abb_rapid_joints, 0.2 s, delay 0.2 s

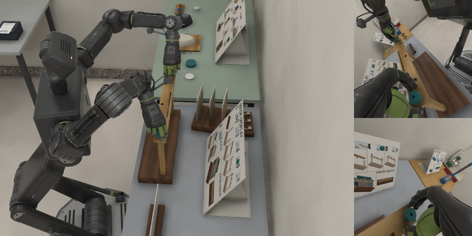R joints 142 13 -124 115 114 -91 149, 378 -121 296, -1 0 -100, 33 -94 0, 38, tips 15 20 124, 24 73 125, 7 74 125, -10 40 66, -21 39 60. L joints 111 54 -101 84 136 -85 -72, 458 242 295, 0 1 -100, 22 98 1, 39, tips 15 -20 124, 24 -73 125, 6 -74 125, -10 -40 66, -22 -39 59. Torso joints 390. Base. Camera 349 -1261 1508, 6 71 -71, 99 -12 -4
T_ROB_R: MoveAbsJ [141.7,13.2,-123.6,115.3,114.4,-91.4,149.4], vmax, fine, tool0;
T_ROB_R: g_MoveTo 38.4;
T_ROB_R: Set_thumb [15.4,19.9,124.3];
T_ROB_R: Set_index [23.6,72.7,124.8];
T_ROB_R: Set_middle [6.7,73.9,125.1];
T_ROB_R: Set_ring [-10.1,39.8,65.8];
T_ROB_R: Set_little [-21.2,38.7,59.7];
T_ROB_L: MoveAbsJ [110.5,54.0,-101.3,84.3,136.1,-85.3,-72.2], vmax, fine, tool0;
T_ROB_L: g_MoveTo 38.6;
T_ROB_L: Set_thumb [14.6,-19.7,124.4];
T_ROB_L: Set_index [23.7,-73.2,125.5];
T_ROB_L: Set_middle [6.2,-73.5,125.2];
T_ROB_L: Set_ring [-9.8,-39.9,65.6];
T_ROB_L: Set_little [-21.6,-39.2,59.3];
Set_torso [390.0];
Set_base [0.0,0.0,0.0];

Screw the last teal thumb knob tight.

T_ROB_R: MoveAbsJ [142.2,30.2,-119.7,132.2,89.1,-76.9,114.7], vmax, fine, tool0;
T_ROB_R: g_MoveTo 38.5;
T_ROB_R: Set_thumb [15.5,20.0,124.3];
T_ROB_R: Set_index [23.6,72.8,124.8];
T_ROB_R: Set_ring [-10.1,39.5,65.3];
T_ROB_R: Set_little [-20.8,38.7,59.7];
T_ROB_L: MoveAbsJ [122.7,65.7,-111.4,106.6,114.8,-58.9,-16.8], vmax, fine, tool0;
T_ROB_L: g_MoveTo 39.1;
T_ROB_L: Set_thumb [14.5,-19.5,124.4];
T_ROB_L: Set_index [23.7,-73.7,125.1];
T_ROB_L: Set_middle [6.2,-74.2,125.6];
T_ROB_L: Set_ring [-9.8,-39.9,65.1];
T_ROB_L: Set_little [-21.4,-39.5,59.3];
Set_torso [391.4];
Set_base [0.0,0.1,0.0];
